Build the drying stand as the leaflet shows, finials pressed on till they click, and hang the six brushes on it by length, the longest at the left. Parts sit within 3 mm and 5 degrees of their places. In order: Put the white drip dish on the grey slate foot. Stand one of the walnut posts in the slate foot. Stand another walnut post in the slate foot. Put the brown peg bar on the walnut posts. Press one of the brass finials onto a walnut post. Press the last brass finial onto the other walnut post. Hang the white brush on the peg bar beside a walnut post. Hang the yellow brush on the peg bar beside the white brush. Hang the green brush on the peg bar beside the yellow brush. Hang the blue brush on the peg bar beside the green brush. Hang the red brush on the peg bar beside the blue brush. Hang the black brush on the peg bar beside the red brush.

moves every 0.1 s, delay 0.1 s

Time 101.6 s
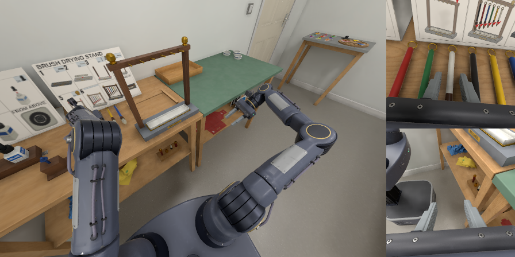C549 R550629376425560471461495592050e604589315 L358631380453568556577500564033e441565298

L499500499
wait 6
L500500499
hold
hold
L500489499502501501500
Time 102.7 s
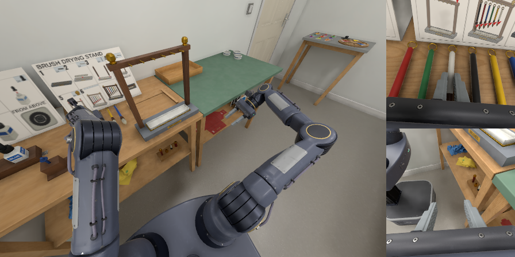C549 R550629376425560471461495592050e604589315 L358631380453568556577500564011e441565298

L500477498504501502500
L500463493508500505500
L502453486513500507500
L507449478516501508500
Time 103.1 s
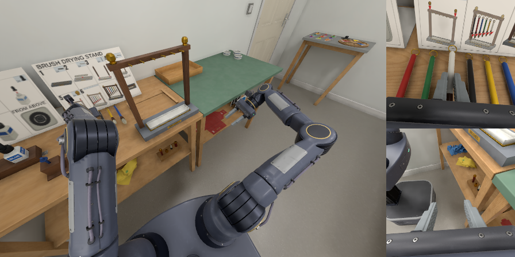C549 R550629376425560471461495592050e604589315 L358623379451563561578500563011e441560294

L511451472516501507500
L516453468516501507500
L521455468515501507500
L526454469515501507500
